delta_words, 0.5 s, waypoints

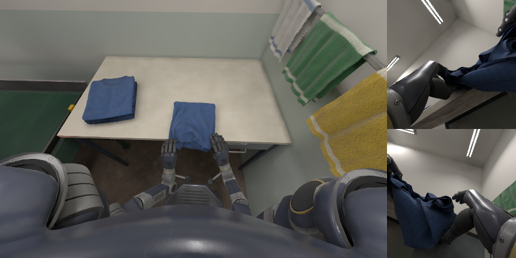R 95 648 290, -42 4 91, -2 -100 4, 96, tips 15 -17 120, 21 106 123, 4 107 124, -12 108 121, -28 105 102. L -103 640 286, 4 3 100, -5 100 -3, 4, tips 18 -43 122, 20 -64 126, 4 -60 125, -13 -56 122, -28 -56 110. Base. Head 3 60. Camera 1447, 0 87 50, 100 0 0

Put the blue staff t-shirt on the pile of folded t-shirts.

R up 2 near 3 tipaway 0 close 2t500509503i500495502m500493501r500492500l500496502 L right 0 close 4t501479490i500519493m500508497r500500500l500499500 B500500500
